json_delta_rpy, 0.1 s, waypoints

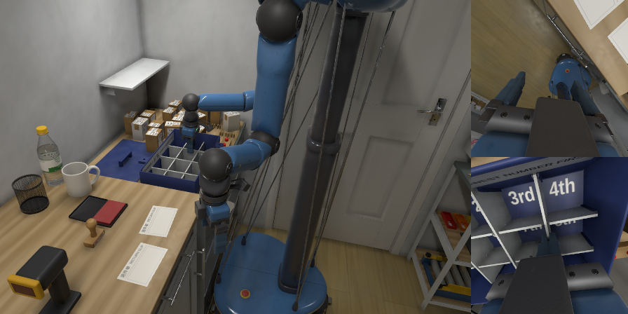R 417 -65 881, 2 0 -100, -1 -100 0, 3. L 160 510 1000, 0 0 -100, 56 -83 0, 94. Base. Camera 11 1117 1639, 14 -83 -53, -98 -21 6

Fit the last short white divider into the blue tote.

{"right": {"position": {"x": -0.2, "y": -0.2, "z": 0.0}, "rotation": {"roll": 0.0, "pitch": -0.1, "yaw": 0.0}, "grip": 0.13}, "left": {"position": {"x": 0.4, "y": -0.3, "z": -0.3}}, "base": {"forward": 0.3, "left": 0.2, "turn_left": 0.0}}
